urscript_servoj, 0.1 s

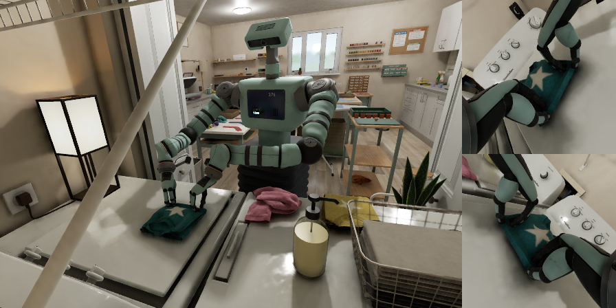R joints 44 30 -31 79 71 -70 16, 574 -121 31, 1 9 -100, 80 59 6, 9, tips 13 26 104, 18 47 105, 4 48 105. L joints 59 20 -61 82 46 -81 89, 545 -22 30, 6 -8 -100, -99 13 -7, 9, tips 13 -28 105, 18 -49 106, 4 -50 105. Torso joints 344. Base. Camera 1013 470 470, -76 -55 -35, -57 82 -6
servoj([0.7598, 0.5159, -0.5474, 1.3764, 1.2399, -1.2260, 0.2879]) # right
rq_move(225) # right
set_thumb([0.013, 0.026, 0.104]) # right
set_index([0.018, 0.047, 0.105]) # right
set_middle([0.004, 0.048, 0.105]) # right
servoj([1.0257, 0.3442, -1.0654, 1.4236, 0.8103, -1.4107, 1.5512]) # left
rq_move(227) # left
set_thumb([0.013, -0.028, 0.105]) # left
set_index([0.018, -0.049, 0.106]) # left
set_middle([0.004, -0.050, 0.105]) # left
set_torso([0.344])
set_base([0.000, 0.000, 0.0000])

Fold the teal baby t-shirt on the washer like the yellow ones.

servoj([0.7666, 0.5100, -0.5491, 1.3593, 1.2398, -1.2227, 0.2803]) # right
rq_move(255) # right
set_thumb([0.013, 0.029, 0.104]) # right
set_index([0.018, 0.042, 0.105]) # right
set_middle([0.004, 0.043, 0.105]) # right
servoj([1.0289, 0.3380, -1.0667, 1.4039, 0.8115, -1.3979, 1.5411]) # left
rq_move(255) # left
set_thumb([0.012, -0.032, 0.105]) # left
set_index([0.018, -0.042, 0.105]) # left
set_middle([0.004, -0.046, 0.105]) # left
set_base([0.000, 0.000, -0.0004])
